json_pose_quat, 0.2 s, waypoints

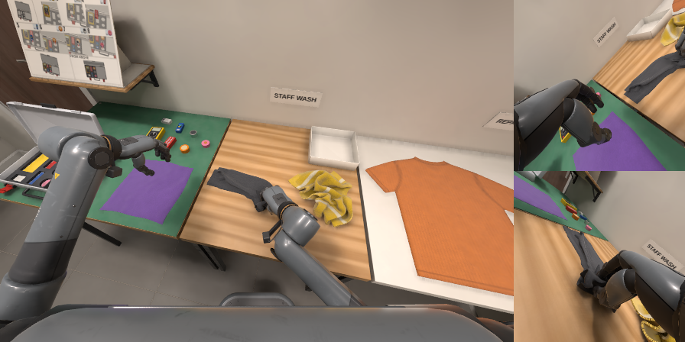R 445 -37 820, 28 11 -95, 88 36 30, 0, tips 18 43 120, 25 59 124, 6 60 124, -13 57 121. L 499 306 975, 9 -4 -99, -87 47 -10, 44, tips 16 -17 123, 26 -77 125, 6 -77 124, -15 -77 121. Base. Head 0 53. Camera 123 0 1435, 61 0 -79, 0 -100 0
{"right": {"position": [0.445, -0.037, 0.820], "rotation": [0.084, 0.552, 0.820, 0.125], "gripper": 0.000, "thumb": [0.018, 0.043, 0.120], "index": [0.025, 0.059, 0.124], "middle": [0.006, 0.060, 0.124], "ring": [-0.013, 0.057, 0.121]}, "left": {"position": [0.499, 0.306, 0.975], "rotation": [0.030, -0.511, 0.858, -0.041], "gripper": 0.044, "thumb": [0.016, -0.017, 0.123], "index": [0.026, -0.077, 0.125], "middle": [0.006, -0.077, 0.124], "ring": [-0.015, -0.077, 0.121]}, "base": [0.000, 0.000, 0.000], "head": [0.000, 0.920]}

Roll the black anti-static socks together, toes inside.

{"right": {"position": [0.449, -0.036, 0.827], "rotation": [0.058, 0.546, 0.832, 0.082], "thumb": [0.021, 0.064, 0.110], "index": [0.024, 0.042, 0.117], "middle": [0.006, 0.052, 0.121], "ring": [-0.014, 0.055, 0.121]}, "left": {"position": [0.500, 0.306, 0.975], "rotation": [0.029, -0.511, 0.858, -0.041], "index": [0.027, -0.077, 0.124], "ring": [-0.016, -0.077, 0.121]}}
